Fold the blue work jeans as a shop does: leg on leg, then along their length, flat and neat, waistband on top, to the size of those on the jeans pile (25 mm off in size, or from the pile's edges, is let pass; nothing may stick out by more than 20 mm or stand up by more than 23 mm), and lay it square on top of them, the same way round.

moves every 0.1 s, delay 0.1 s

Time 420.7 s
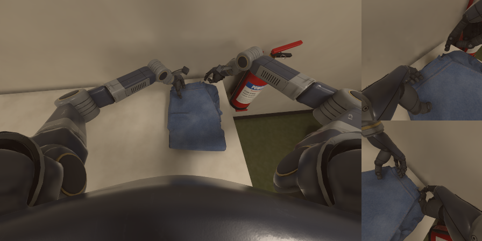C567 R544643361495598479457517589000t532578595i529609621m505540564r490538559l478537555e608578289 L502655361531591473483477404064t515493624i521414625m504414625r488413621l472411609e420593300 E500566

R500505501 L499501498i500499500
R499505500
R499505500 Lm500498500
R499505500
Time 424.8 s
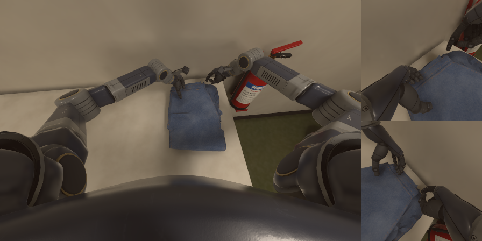C567 R546645361496598478457518588000t532578595i528610622m505540564r490538559l478537555e608578289 L502655360530591472483476404064t515493625i521414625m504413625r487413621l472411609e420593300 E500566

R487502498
R492505498
R497506499
R499505499 Lm500499501
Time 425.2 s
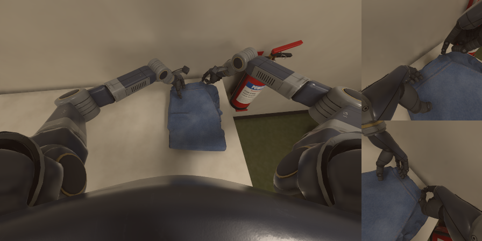C567 R540645361496598478457518588000t532578595i529610622m505540564r490538559l478537555e606579291 L502655360530591472483476404064t515493625i521414625m504413625r487413621l472411609e420593300 E500566

R500503499
hold
hold
hold
R499501499
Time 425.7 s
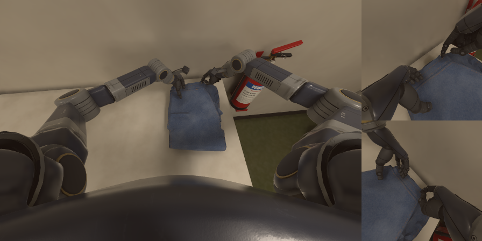C567 R540647361496598478457518588000t532578595i529610622m505540564r490538559l478537555e606579291 L502655360530591472483476404064t515493625i521414625m504413626r487413621l472411609e420593300 E500566

R499503499 Lm500499500
R499505499
R500505500 Li500498500m500500499
R500505500
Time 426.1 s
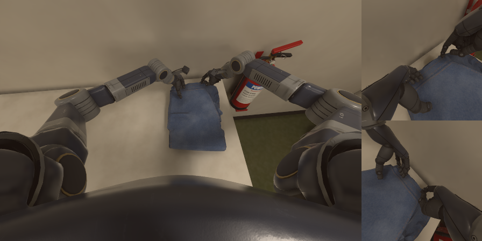C567 R540649361496598478457518588000t532578595i529610622m505540564r490538559l478537555e605581291 L502655360530591472483476404064t515493625i521414625m504413625r487413621l472411609e420593300 E500566

R499505499
R499505499
R500505499 Lm500499500
R500505499
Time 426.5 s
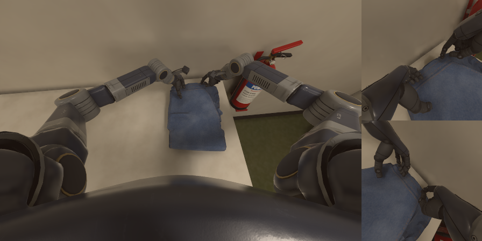C567 R540651361495598478457518588000t532578595i529610622m505540564r490538559l478537555e605582291 L502655360530591472483476404065t515493625i521413625m504413625r487413621l472411609e420593300 E500566

R500505499
R500506499 Lm500500501
R501506499
R501505500
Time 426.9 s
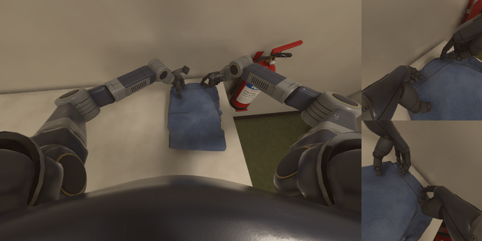C567 R540653361495598478457518588000t532578595i529610622m505540564r490538559l478537555e604583290 L502655360530591472483476404065t515493625i521413625m504413625r487412621l472411609e420593300 E500566

R500505500 Li500499501
R500506499
R501506499
R501507499i499501499e497499503 Li500499500
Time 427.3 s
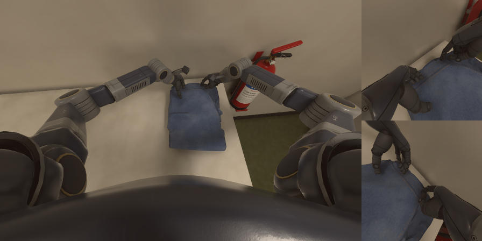C567 R541655361495598479456517588000t532578595i529609622m505540564r490538559l478537555e604584290 L502655361530591472483476404065t515493625i521413626m504413626r487412621l472411609e420593301 E500566

R501508499
R500499500500500500500 L500500500500500500500i500499499
R500498499499500499500 Li500500499
Lm499500500
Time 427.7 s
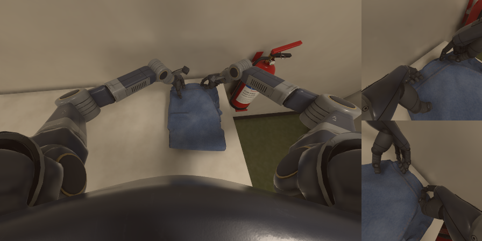C567 R541656362494598480456516588000t532578595i529610621m505540564r490538559l478537555e604584290 L502655361530591473483477404064t515493625i521414626m504414626r487412621l472411609e420593301 E500566

hold
hold
Ri498501501
R500501499
R500501499498500499500 L499501499i500499500
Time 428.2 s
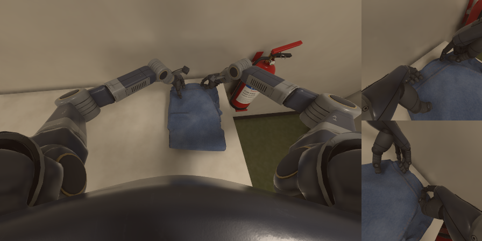C567 R541656361495598479456516588000t532578595i529610621m505540564r490538559l478537555e604584290 L502655361530591473483477404064t515493625i521414625m504414625r487412621l472411609e420593301 E500566

L499503499
R500502499499501499500 L500503499
L500503499
R501502499i499501499
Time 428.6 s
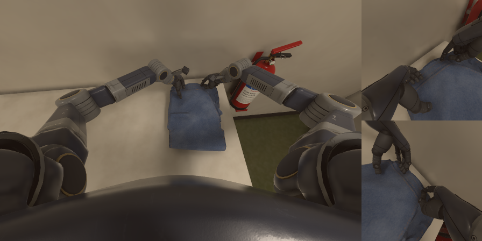C567 R541656361495598479457517588000t532578595i529610622m505540564r490538559l478537555e604584290 L502655361530591473483477404064t515493625i521414625m504414625r487412621l472411609e420593300 E500566

R503502499
R504502500 Lm500499499
R504502500
R504502499i498500500
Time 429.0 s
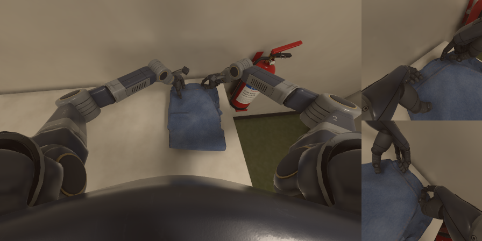C567 R542656362495598479456517588000t532578595i530611621m505540564r490538559l478537555e604584290 L502656361530591473483477404064t515493625i521414625m504414625r487412621l472411609e420594300 E500566

R505502499 Li499498500r500501500
R505502499i497498501 Lm500498501
R504501499
R503501499 Lr500500501
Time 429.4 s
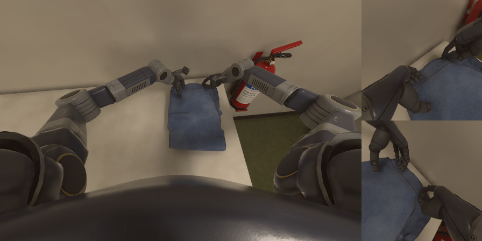C567 R543656362495598479457517589000t532578595i528612620m505540564r490538559l478537555e605584289 L502656361530591473483477404064t515493625i521414625m504414625r487413621l472411609e420594300 E500566

R503501499i500496501
R503500498i500496501 Lm500498501
R503500499
R502500499i500498501 Li499498501
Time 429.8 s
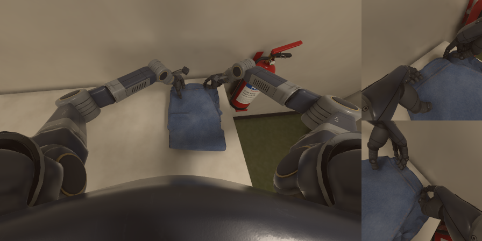C567 R545657361495597478457518589000t532578595i528610621m505540564r490538559l478537555e605585289 L502656361530591473483477404064t515493625i521414625m504414625r487413622l472411609e420594300 E500566

Ri501498501
hold
hold
R502499499i500498501 Lr501501499
R504498499 Li500498499
